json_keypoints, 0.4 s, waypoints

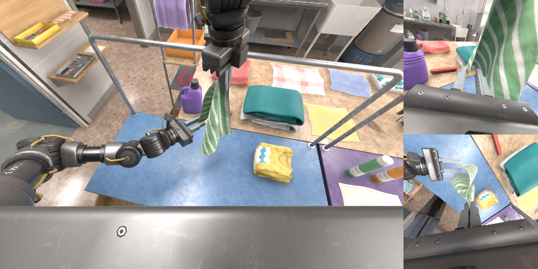R 451 -64 1346, 3 -12 -99, 77 -64 10, 2. L 496 8 1120, 61 -78 -17, -79 -62 0, 21. Base. Head 0 58. Camera 119 0 1625, 53 0 -85, 0 -100 0
{"right": {"points": [447.4, -50.1, 1465.0, 443.2, -57.4, 1344.8, 459.8, -71.3, 1347.1]}, "left": {"points": [422.8, 100.9, 1140.6, 479.3, -4.9, 1120.1, 511.9, 20.5, 1120.0]}, "base": [0.0, 0.0, 0.000], "head": [-0.001, 1.013]}

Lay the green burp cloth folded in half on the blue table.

{"right": {"points": [447.1, -49.9, 1465.2, 442.5, -56.8, 1345.0, 460.0, -71.4, 1347.3]}, "left": {"points": [428.8, 93.7, 1139.5, 485.3, -12.2, 1118.9, 517.9, 13.3, 1118.8]}, "head": [0.000, 1.013]}
